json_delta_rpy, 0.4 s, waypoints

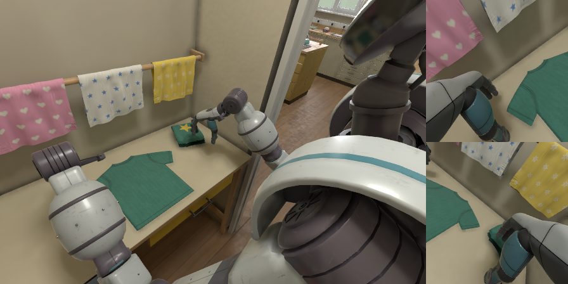R 628 -216 928, 0 0 -100, 99 12 0, 89, tips 21 3 153, 30 112 155, 6 113 154. L 748 313 892, 0 0 -100, -99 11 0, 89, tips 22 -3 153, 30 -112 155, 6 -112 154. Base. Camera 116 413 1526, 46 -64 -61, -75 -65 12

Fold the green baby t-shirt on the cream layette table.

{"right": {"position": {"x": -28.2, "y": 63.8, "z": -7.0}, "rotation": {"roll": 0.3, "pitch": -0.1, "yaw": 12.0}, "grip": 0.47, "thumb": {"thumb_x": 0.0, "thumb_y": 17.5, "thumb_z": 0.0}, "index": {"index_x": 0.0, "index_y": -17.4, "index_z": -0.1}, "middle": {"middle_x": 0.0, "middle_y": -18.1, "middle_z": 0.0}}, "left": {"position": {"x": -1.6, "y": -8.3, "z": -5.6}, "rotation": {"roll": -0.3, "pitch": 0.0, "yaw": -11.5}, "grip": 0.47, "thumb": {"thumb_x": 0.0, "thumb_y": -17.5, "thumb_z": 0.0}, "index": {"index_x": 0.0, "index_y": 17.4, "index_z": 0.0}, "middle": {"middle_x": 0.0, "middle_y": 18.1, "middle_z": 0.0}}}
